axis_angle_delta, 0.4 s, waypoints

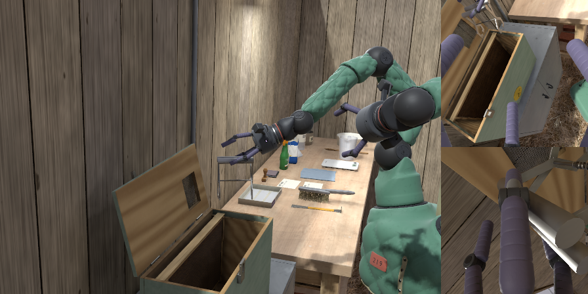R 542 -349 1369, 84 -31 -44, -35 30 -89, 62. L 439 73 1526, -15 -89 -43, -99 14 5, 102. Camera 1268 1025 1800, -44 -86 -25, -90 44 3

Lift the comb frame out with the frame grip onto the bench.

right position: 9.1 6.9 -0.2; rotation: -0.35 -0.09 -0.93 14.5; gripper: 4.1
left position: 0.0 0.0 0.0; rotation: -0.73 -0.57 -0.39 0.1
